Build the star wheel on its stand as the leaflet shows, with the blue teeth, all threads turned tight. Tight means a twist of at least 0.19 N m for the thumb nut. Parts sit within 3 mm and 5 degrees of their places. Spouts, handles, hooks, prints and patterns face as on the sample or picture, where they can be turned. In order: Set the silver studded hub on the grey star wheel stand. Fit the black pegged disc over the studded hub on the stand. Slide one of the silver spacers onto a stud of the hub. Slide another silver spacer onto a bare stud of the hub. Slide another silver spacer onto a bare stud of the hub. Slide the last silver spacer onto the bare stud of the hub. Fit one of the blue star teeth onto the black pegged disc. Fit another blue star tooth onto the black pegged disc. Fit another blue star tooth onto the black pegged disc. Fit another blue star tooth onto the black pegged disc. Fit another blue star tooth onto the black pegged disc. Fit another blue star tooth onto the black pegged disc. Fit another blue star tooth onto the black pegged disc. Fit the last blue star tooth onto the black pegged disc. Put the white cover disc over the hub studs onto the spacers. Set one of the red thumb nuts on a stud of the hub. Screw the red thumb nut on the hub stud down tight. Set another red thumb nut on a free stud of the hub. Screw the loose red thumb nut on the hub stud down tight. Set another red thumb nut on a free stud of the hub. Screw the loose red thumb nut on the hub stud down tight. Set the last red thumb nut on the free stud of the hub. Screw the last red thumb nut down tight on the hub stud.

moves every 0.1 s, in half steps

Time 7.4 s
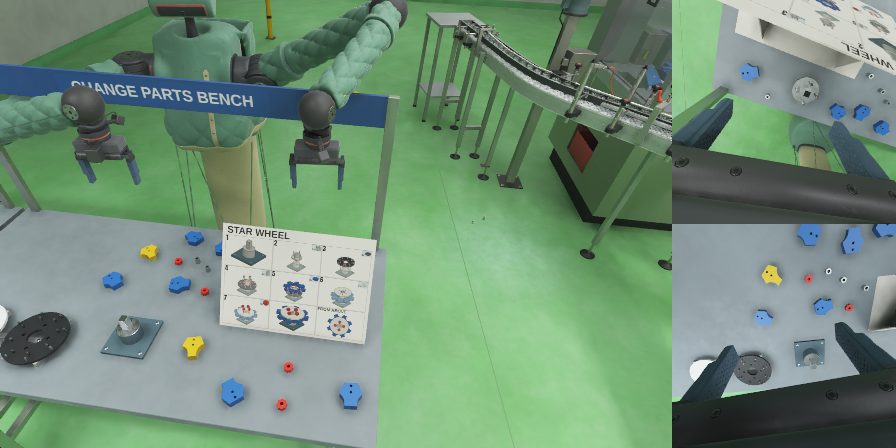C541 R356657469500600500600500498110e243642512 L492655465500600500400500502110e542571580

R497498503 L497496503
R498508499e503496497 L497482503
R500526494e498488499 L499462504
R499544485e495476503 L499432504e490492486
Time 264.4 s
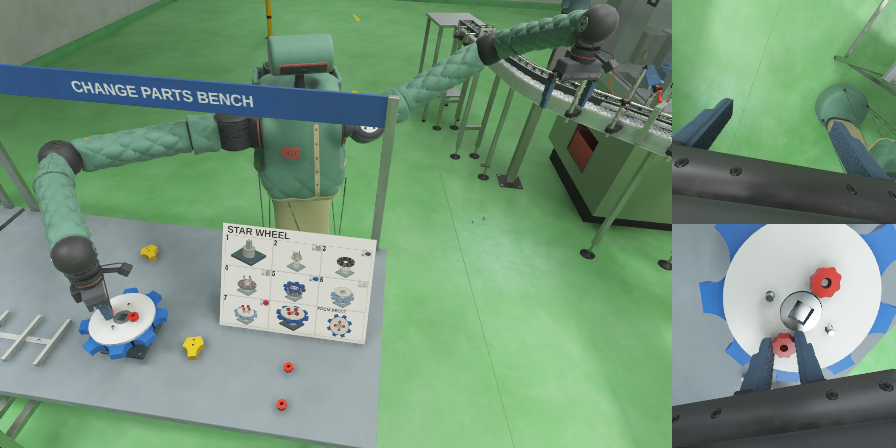C541 R357718406500600500545500411024e292667514 L668618519500600500401500487110e648612634

R499496502498612499500
R499496502498614499500
R499496502498612499500
R499496504498614499500e504494495
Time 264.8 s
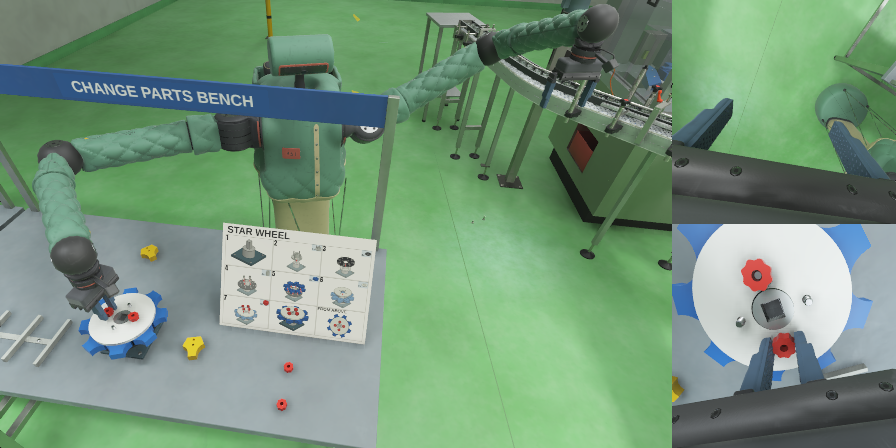C541 R357718405500600500474500403024e292667514 L668618519500600500401500486110e648613634

R499496504498614499500
R499496504500616500500
R499496504500614500500
R499496504500614500500
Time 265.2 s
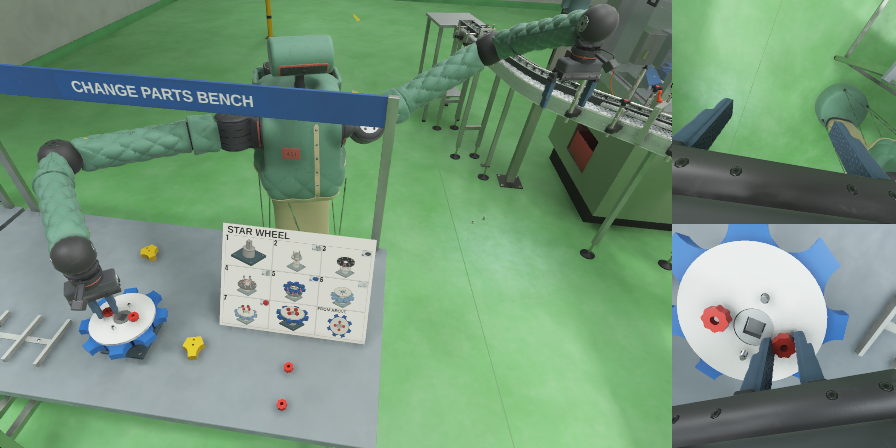C541 R357718405500600500411500455024e292667514 L668618519500600500401500486110e648613634

R499496504500614500500
R499496504500616500500e504494493
R499496504500616500500
R499496504500614500500
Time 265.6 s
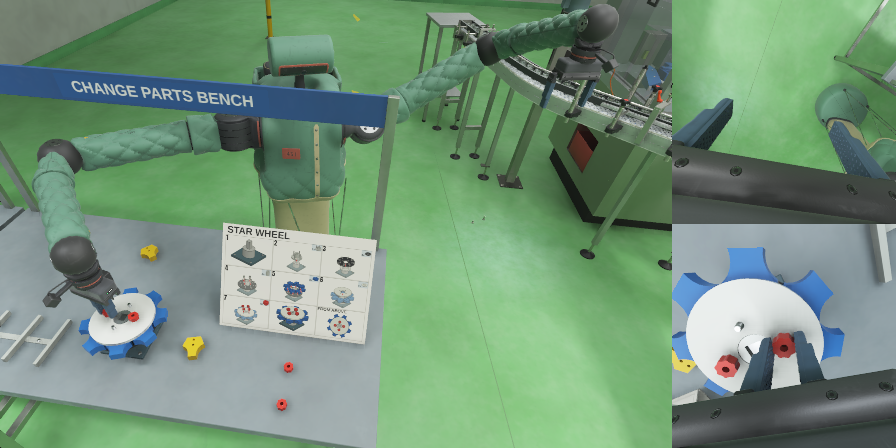C541 R357718405500600500411500546024e292667514 L668618519500600500401500486110e648613634

R501494504500614500500
R501494504500612500500
R501494504500616500500e505494491
R501494504500616500500
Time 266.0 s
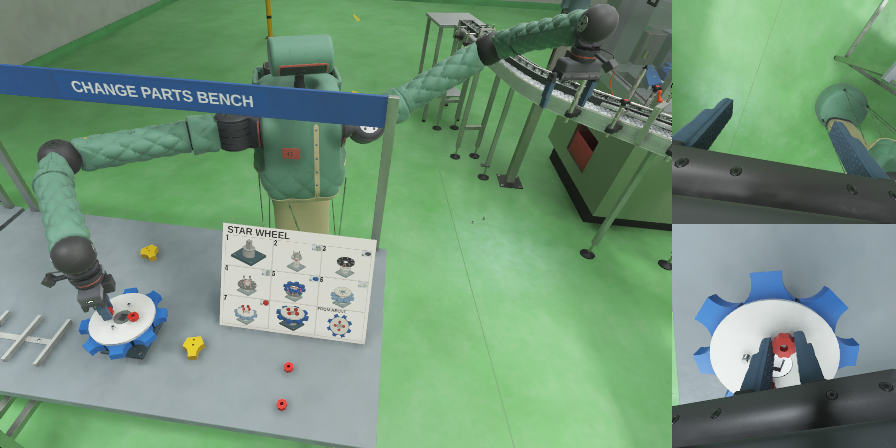C541 R357718405500600500474500597024e292667514 L668618519500600500401500487110e648613634

R501494503500616500500
R501494503500614500500
R501494503500606500500
R501494503500568500500e505496491
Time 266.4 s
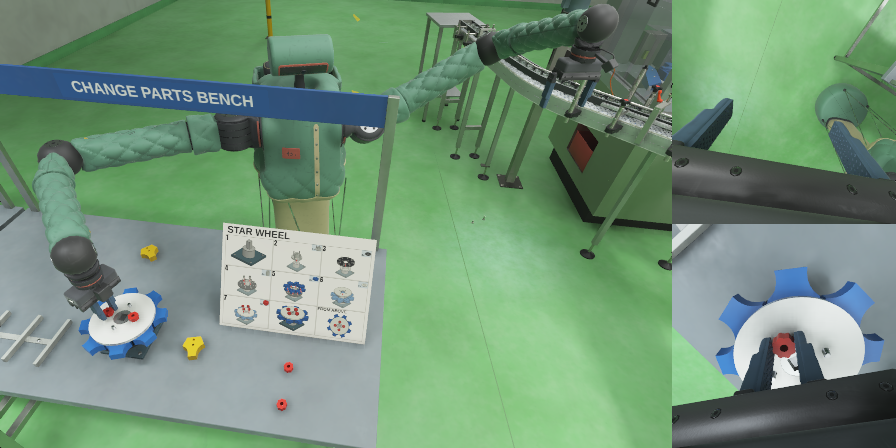C541 R357718406500600500550500587024e292667514 L668618519500600500401500487110e648613634

R499494502500526500500
hold
hold
R501496503500494500510
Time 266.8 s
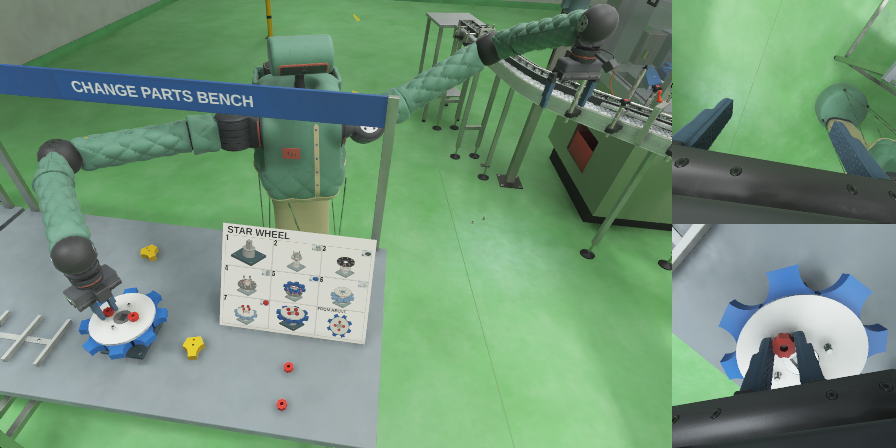C541 R357718406500600500553500585024e292667514 L668618519500600500401500486110e648613634

R501498503500482500509
R501498503500448500500
R499498502500414500500
R497498501500398500500
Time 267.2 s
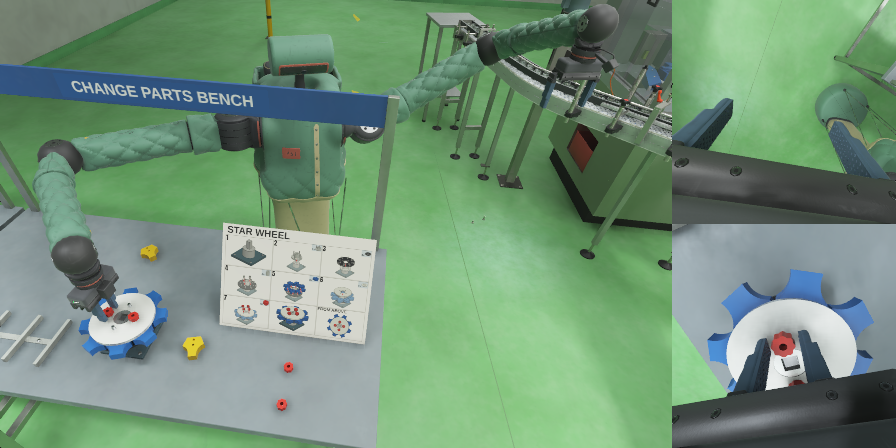C541 R357718406500600500521500598033e292667514 L668618520500600500401500486110e648613634

R497500501500394500500e504496493
R499498502500394500500
R499496502500396500500
R499498504500396500500
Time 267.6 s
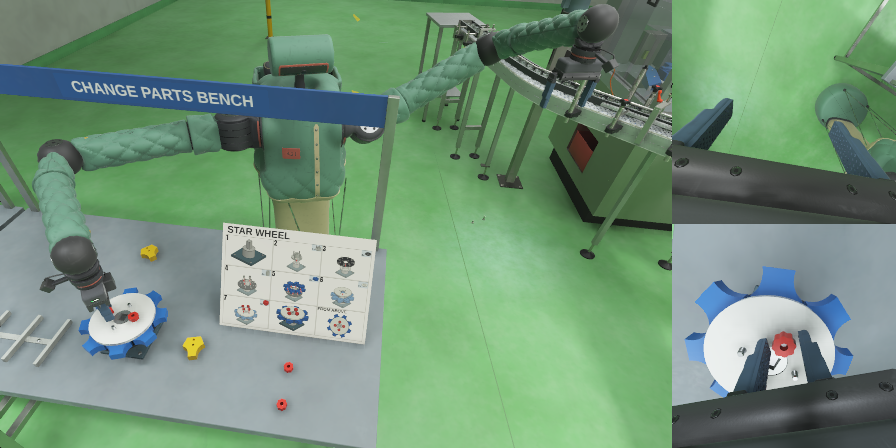C541 R357718406500600500439500579033e292667514 L668618519500600500401500486110e648613634

R499498502500394500500
R499498502500394500500e505498491
R499498502500394500500
R499498502500394500500
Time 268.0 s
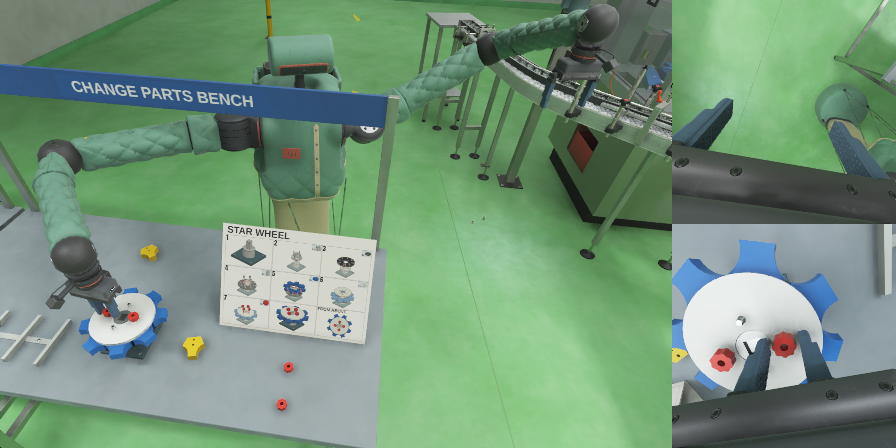C541 R357718406500600500401500513033e292667514 L668618519500600500401500486110e648613634

R499498502500394500500e505498491
R499498502500396500500
R499496502500396500500
R499498502500392500500
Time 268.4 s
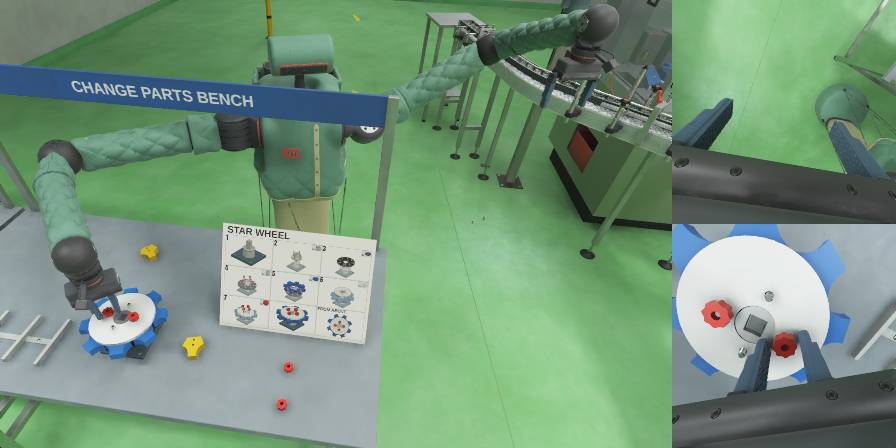C541 R357718406500600500414500448033e292667514 L668618519500600500401500486110e648613634

R497498501500394500500e504498493
R497498501500394500500
R499496502500394500500
R499498502500396500500
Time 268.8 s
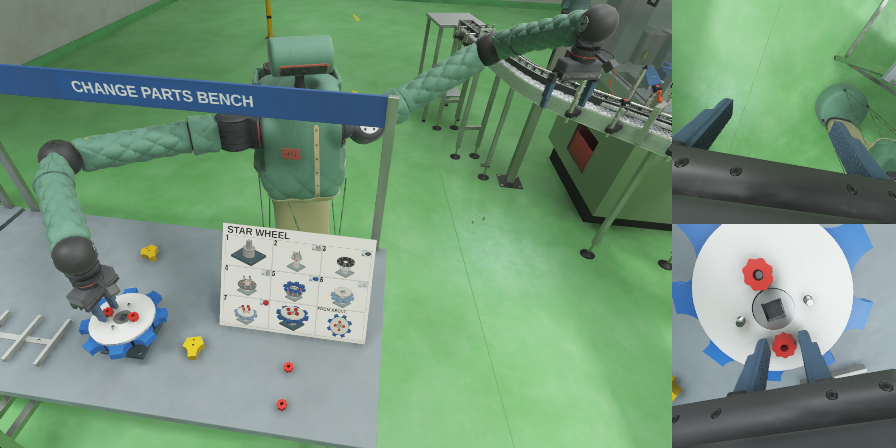C541 R357718406499600500485500401033e292667514 L668618519500600500401500486110e648613634

R499498502501402498500e501500496
R499498502501438498500
R499496502500478500500
hold
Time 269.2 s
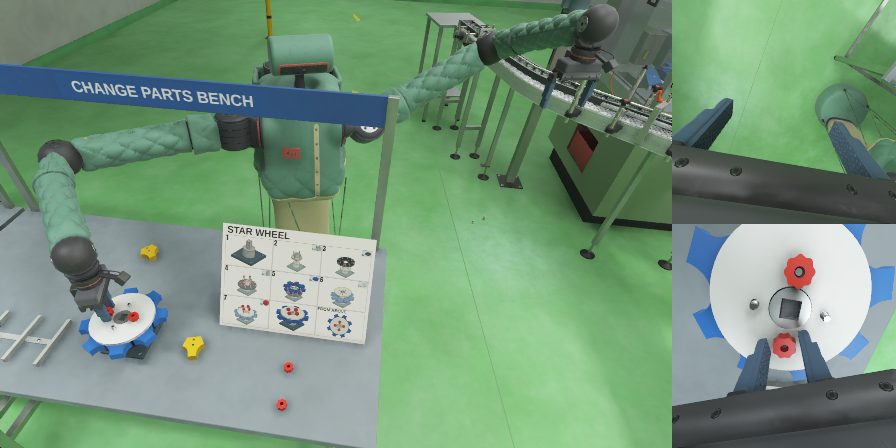C541 R357718406500600500522500402033e292667514 L668618519500600500401500487110e648613634

hold
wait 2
R499500502
R497502501
hold
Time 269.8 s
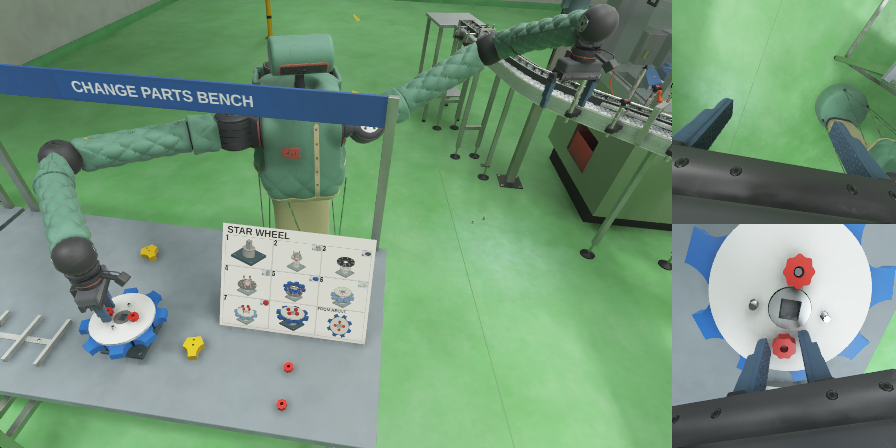C541 R357718405500600500521500402033e292667514 L668618519500600500401500486110e648613634

hold
hold
R499498504500500500467
hold
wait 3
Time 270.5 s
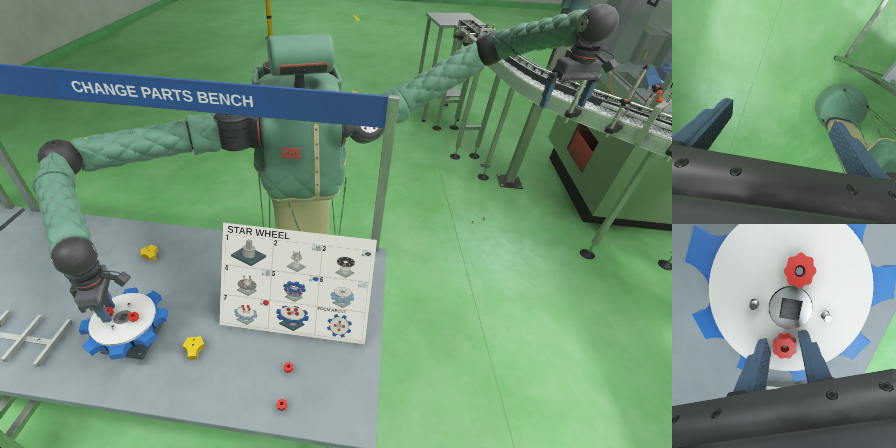C541 R357719406500600500521500402033e292667514 L668618519500600500401500486110e648613634

hold
hold
hold
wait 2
R499496502500524500500
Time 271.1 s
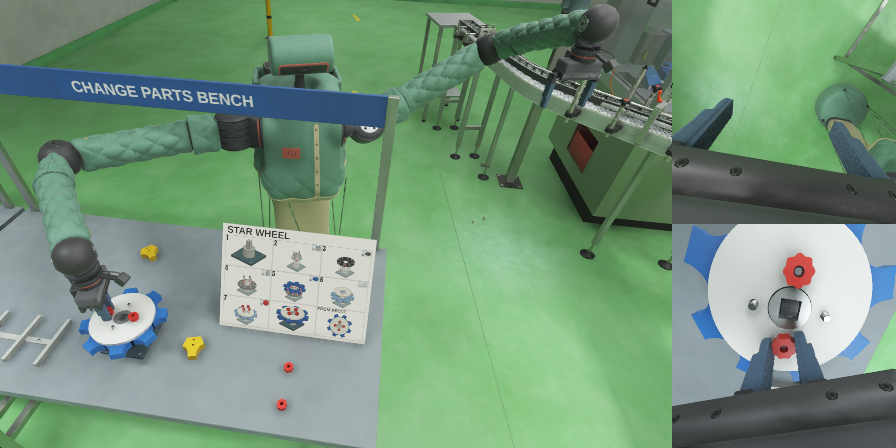C541 R357719405500600500521500402024e292667514 L668618519500600500401500486110e648613634

R499496502500566500500
R499496502500596500500e504496493
R499496502500606500500
R499496502500608500500
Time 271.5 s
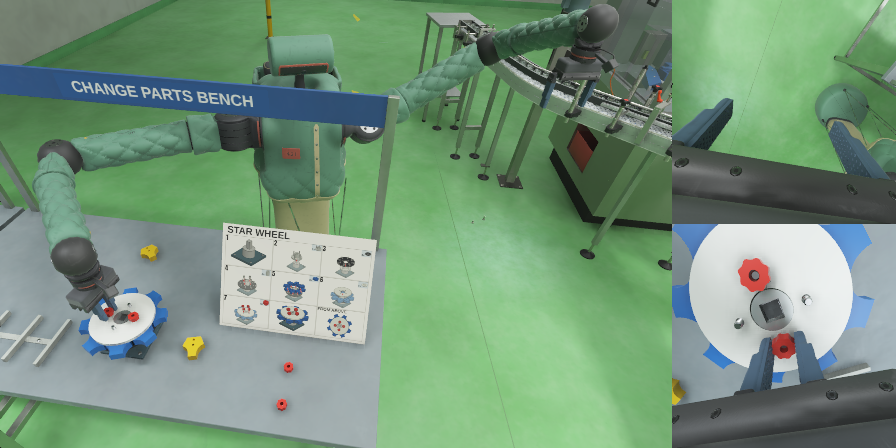C541 R357719406500600500462500407024e292667514 L668618519500600500401500487110e648613634

R499496502500610500500
R499496502500608500500e504496493
R499496502500610500500
R499496502500608500500
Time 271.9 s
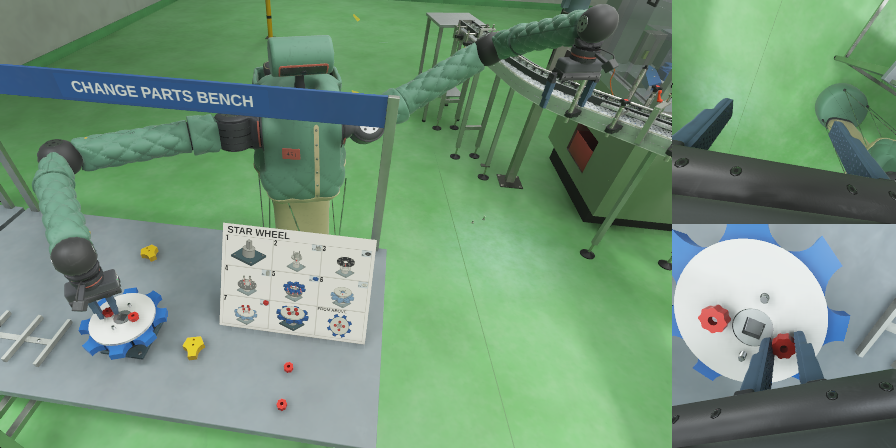C541 R357719406500600500407500463024e292667514 L668618519500600500401500487110e648613634

R499496502500610500500
R499496502500612500500
R499496502500608500500e505492491
R499496502500608500500
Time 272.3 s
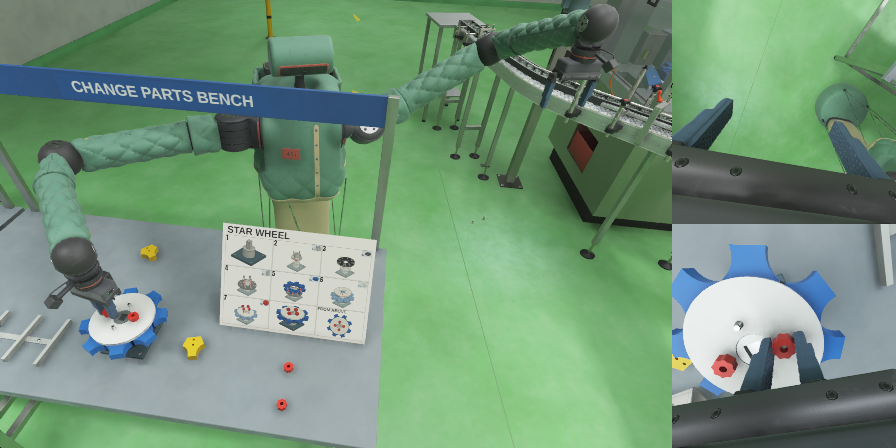C541 R357719406500600500409500541024e292667514 L668618519500600500401500486110e648613634

R499496502500608500500
R499496502500608500500
R499496502500610500500
R499496502500608500500
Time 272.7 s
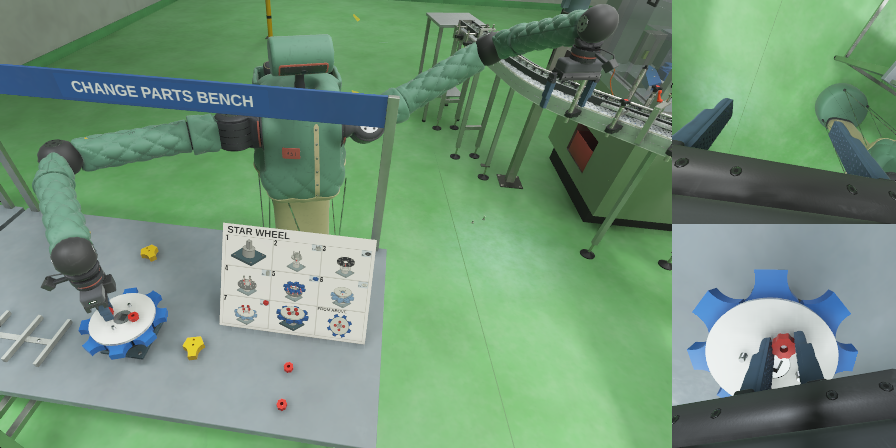C541 R357719405500600500456500590024e292667514 L668618519500600500401500486110e648613634

R499496502500610500500e504494493
R499496502500596500500
R499496504500578500500
R499496504500562500500
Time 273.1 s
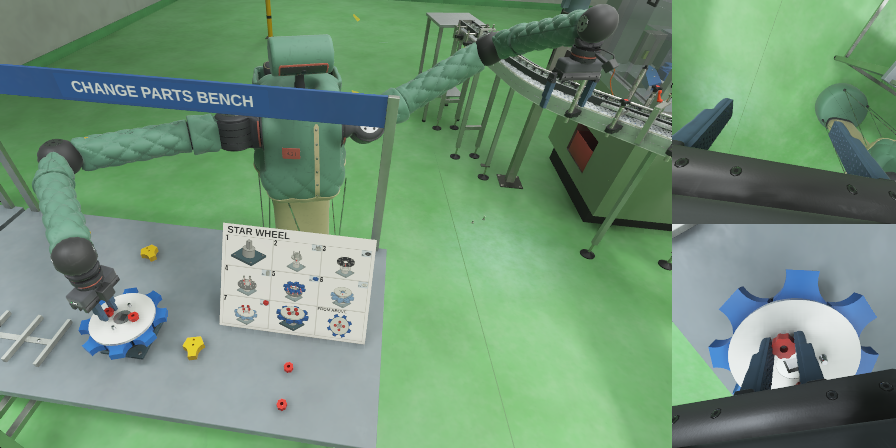C541 R357719405500600500534500594024e292667514 L668618519500600500401500486110e648613634

R499496502500558500500
R499496502500546500500
hold
hold
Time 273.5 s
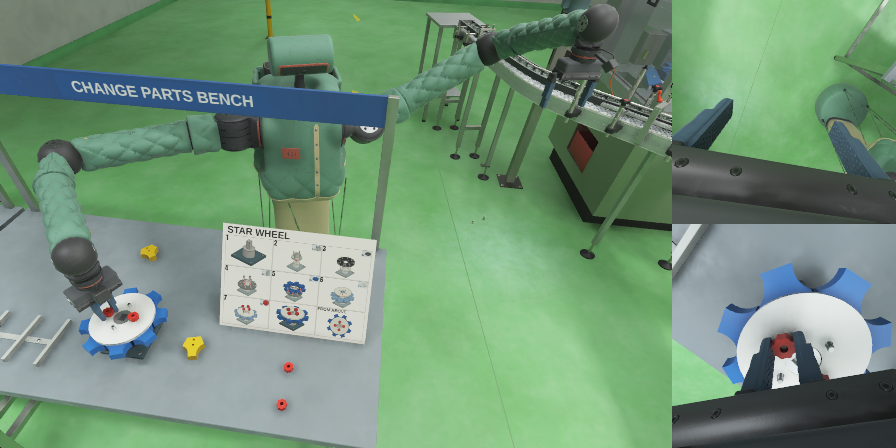C541 R357719405500600500560500580023e292667514 L668618519500600500401500486110e648613634

R499496502500502500500
hold
hold
R499494502500494500510
R499494504500478500500
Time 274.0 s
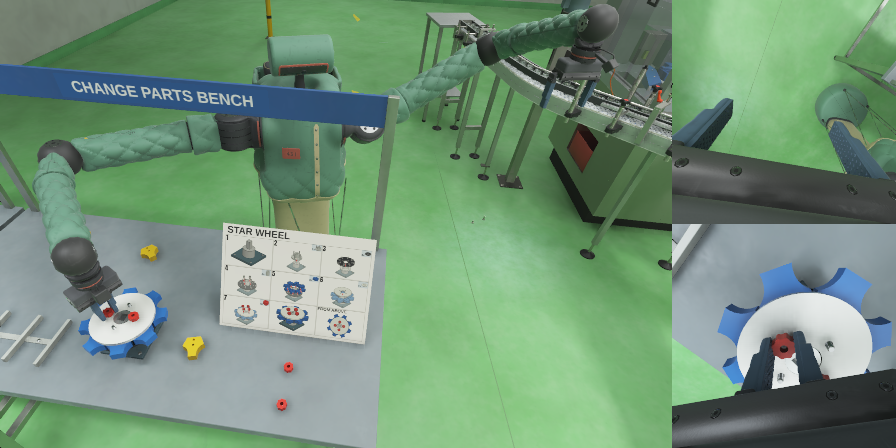C541 R357719405500600500558500582023e292667514 L668618519500600500401500486110e648613634

R499494504500442500500
R501494504500408500500e505496491
R499498502500390500500
R499498502500386500500
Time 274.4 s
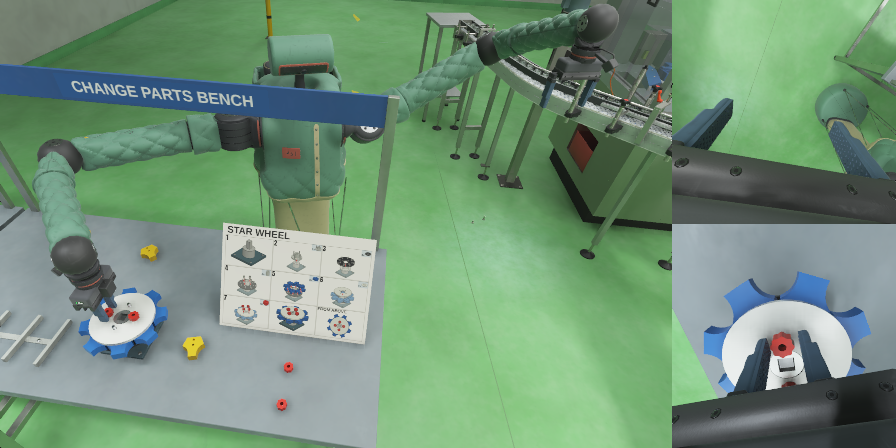C541 R357718406500600500494500600033e292667514 L668618520500600500401500486110e648613634

R499500502500386500500
R499498502500386500500e504496493
R497498501500386500500
R499496502500386500500
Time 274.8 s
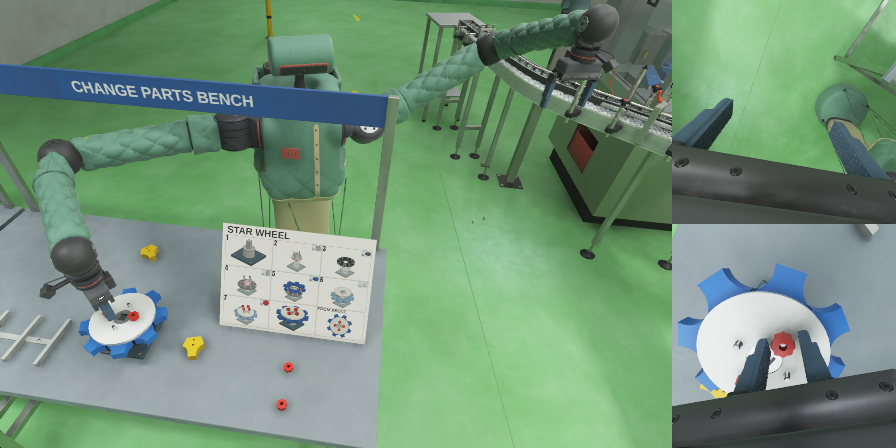C541 R357718406500600500430500571033e292667514 L668618519500600500401500487110e648613634

R499498502500384500500
R499498502500386500500e505498491
R499498502500388500500
R499496502498386499500
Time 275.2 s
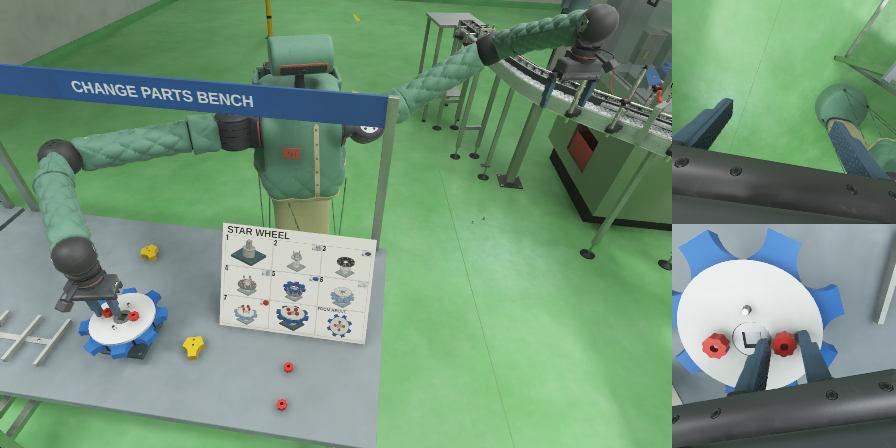C541 R357718406500600500401500484033e292667514 L668618519500600500401500486110e648613634

R499498502500386500500
R497498501500392500500e505498491
R499498502500432500500
hold
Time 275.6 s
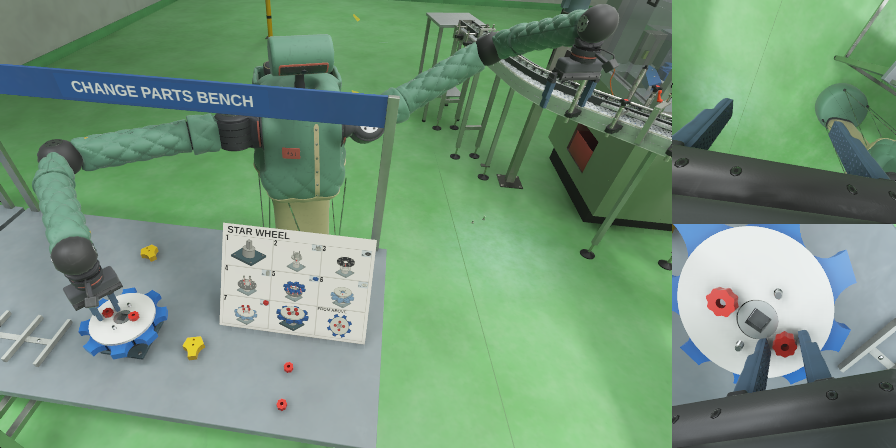C541 R357718406500600500429500430033e292667514 L668618519500600500401500486110e648613634

R499498502500496500500
hold
hold
R499496502500508500467
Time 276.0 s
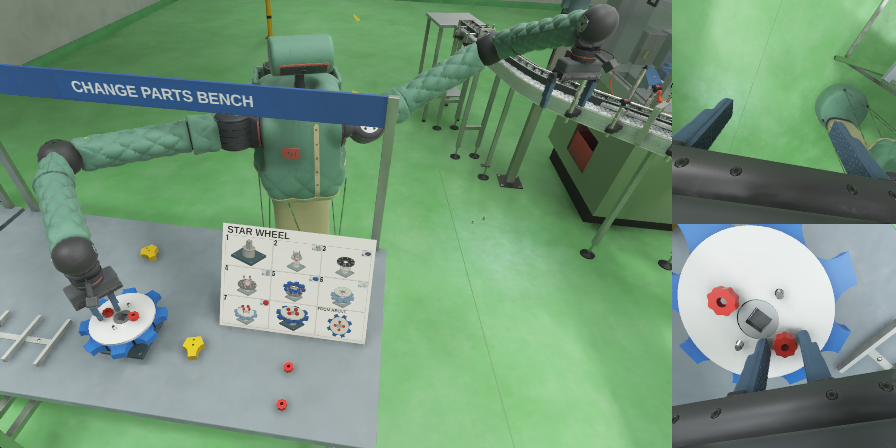C541 R357718406500600500429500430033e292667514 L668618519500600500401500487110e648613634

R499496502500516500500
hold
hold
hold
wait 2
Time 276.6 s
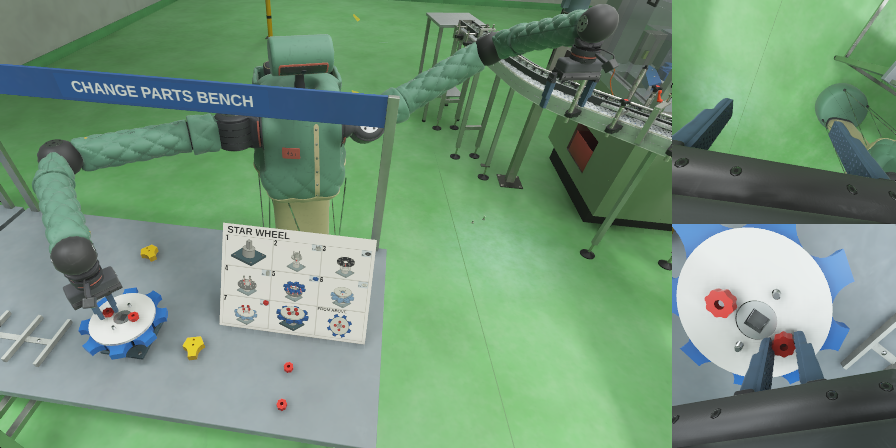C541 R357718406500600500424500435024e292667514 L668618519500600500401500487110e648613634

R499498502498540499500
R499498502498572499500
R499498502500558500500
R499498502500524500500
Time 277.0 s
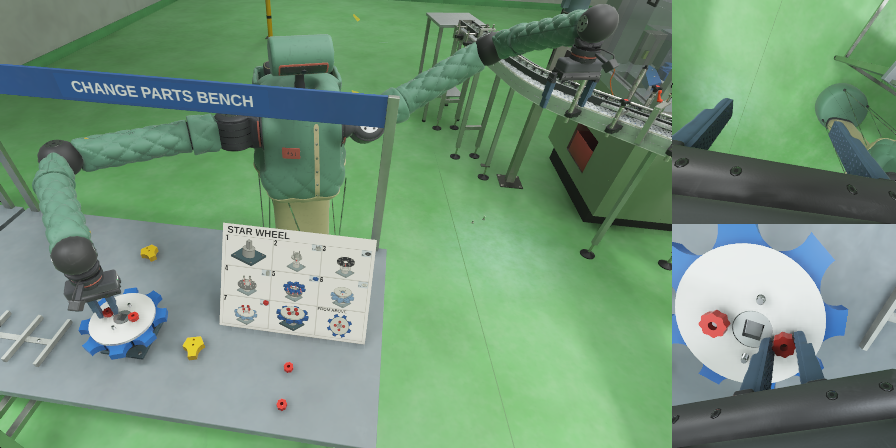C541 R357718406500600500407500463024e292667514 L668618519500600500401500486110e648613634

hold
hold
R499498502500502500514
hold
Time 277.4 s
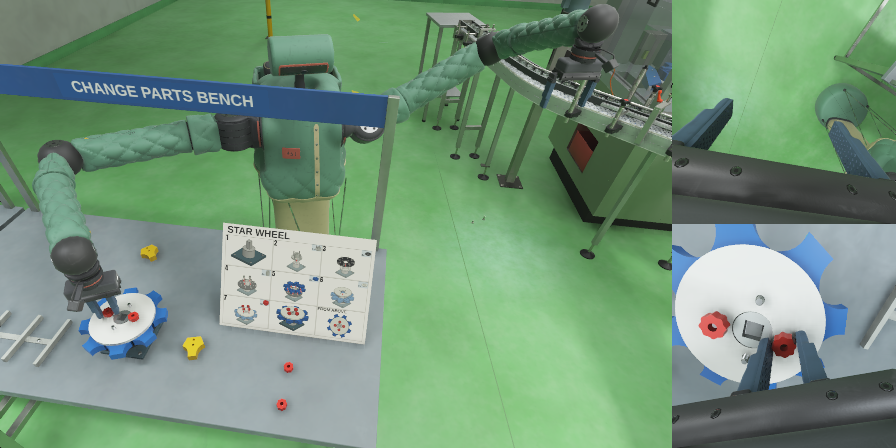C541 R357718406500600500407500464038e292667514 L668618519500600500401500486110e648613634

hold
hold
R499494502
R499478502
R504460499
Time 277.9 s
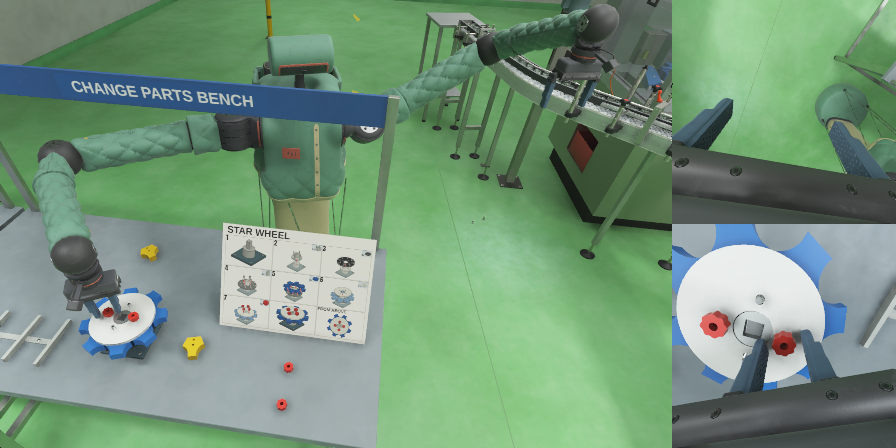C541 R357717406500600500407500465038e292667514 L668618519500600500401500486110e648613634

R535462488500498500500e517486468
R569474476500494500500e532484441
R593492467500490500500e545490422
R600506463500488500500e550492419
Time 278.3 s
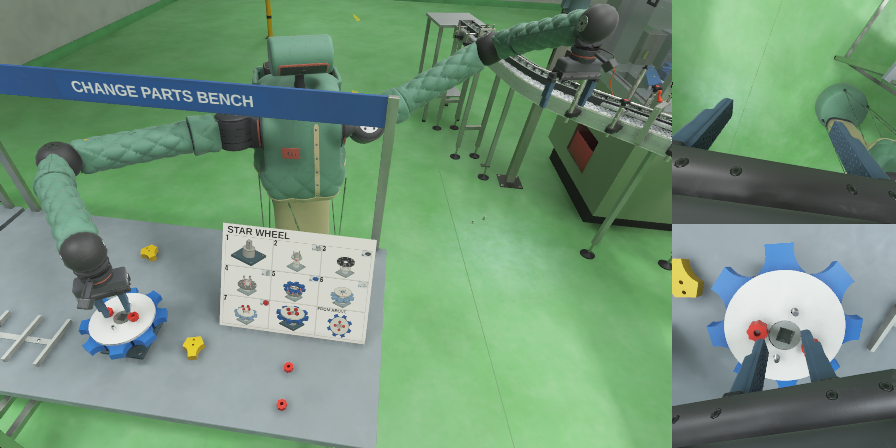C541 R369711401500600500408500461038e297664504 L668618520500600500401500486110e648613634

R604514465500486500500
R604514467498484499500
R603514469498484499500
R602514470500484500500
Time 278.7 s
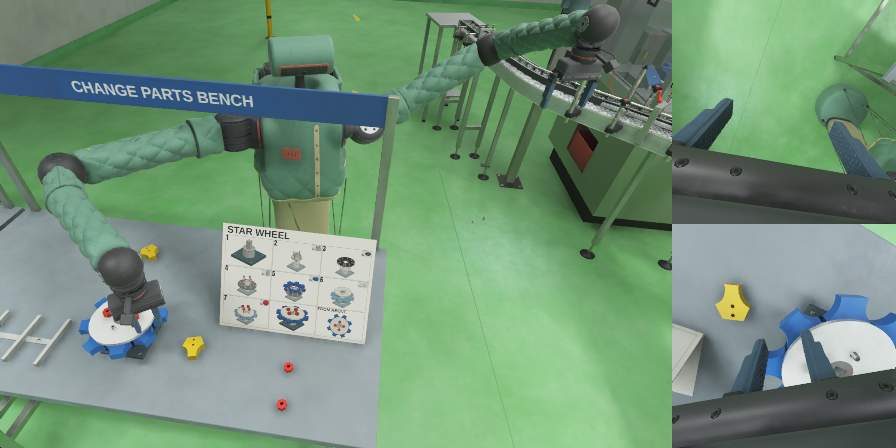C541 R392715393500600500413499451038e308664488 L668618519500600500401500487110e648613634

R602514472501484498500
R605516474499484497500e570500426
R605516475498484499500
R606514480500482500500
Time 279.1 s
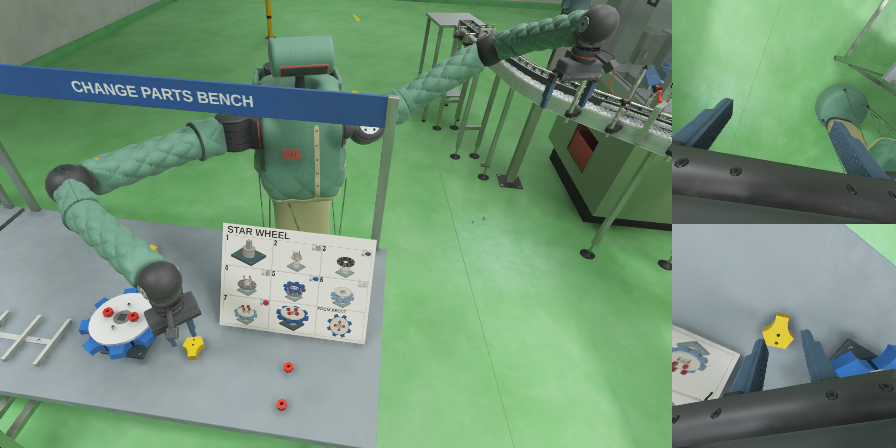C541 R414719387500600500419500441038e322664474 L669618519500600500401500486110e648613634

R604514484500482500500
R606516486498482499500
R606516491498484499500
R603516494501484498500e584506443
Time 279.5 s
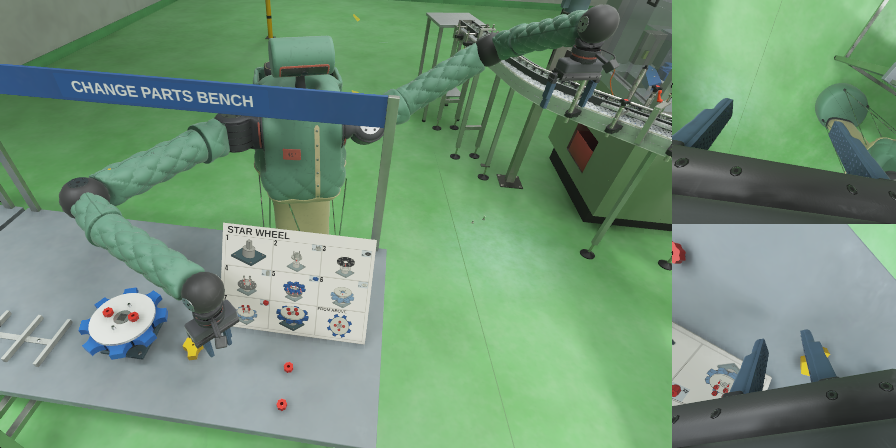C541 R437722384499600500427499431038e337666461 L669618519500600500401500487110e648613634

R606514497501484498500e585502448
R606514497498486499500
R606516499498488499500
R606520499500488500500
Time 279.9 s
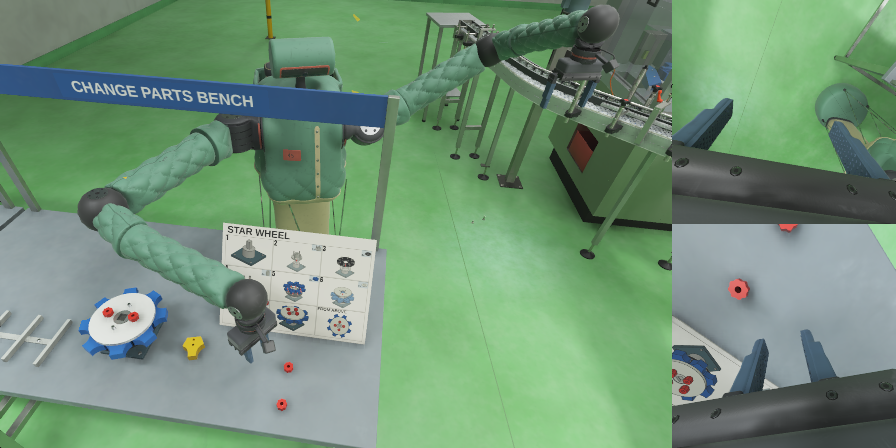C541 R460726382500600500435500424038e354666451 L669618519500600500401500486110e648613634

R590528500500490500500
R576534500499492497500
R540530500499494497500
R510522501
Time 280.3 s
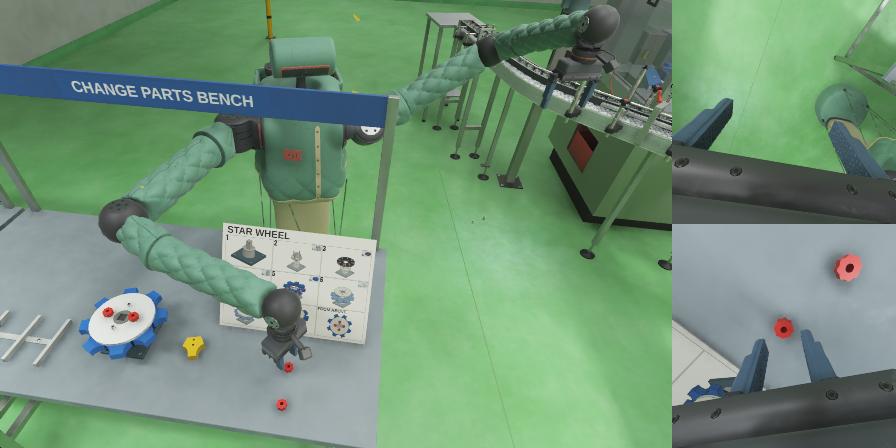C541 R476733382500600500440500420038e366670446 L669618519500600500401500487110e648613634

R497510501
hold
hold
hold
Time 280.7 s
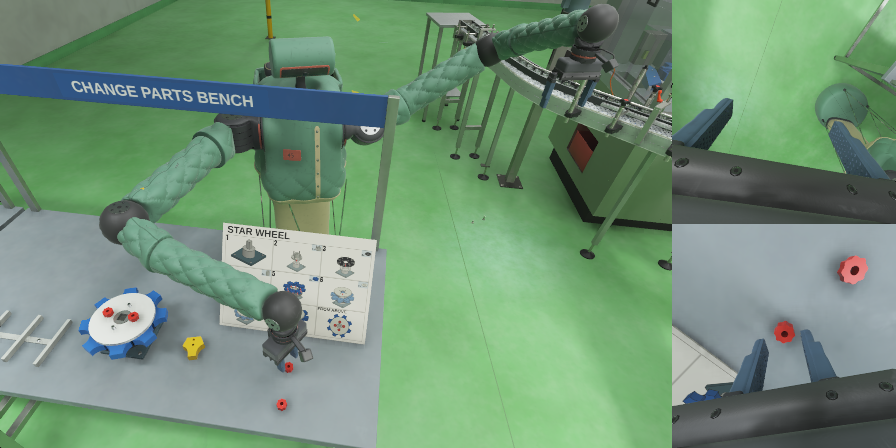C541 R476735382500600500440500420038e366671446 L668618520500600500401500486110e647613634

R500510500500496500500
R499522497500492500500
R498532499500492500500
R498530499
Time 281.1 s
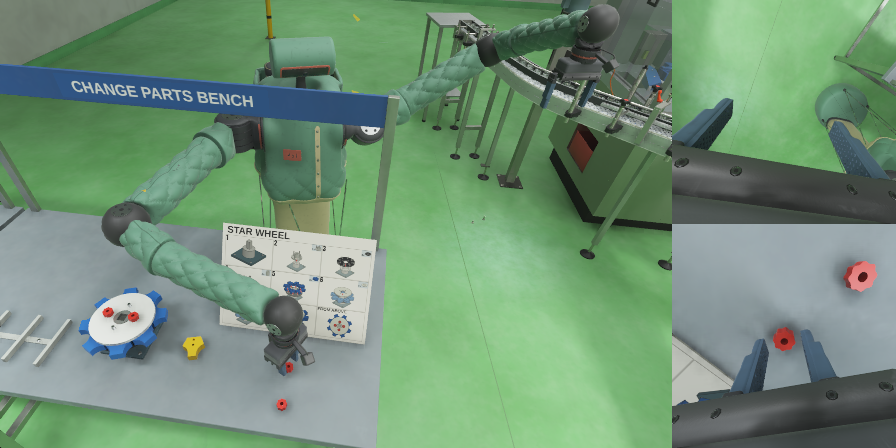C541 R476739381500600500444500417038e367673445 L669618519500600500401500486110e648613634

R499518502
R497504501
hold
hold
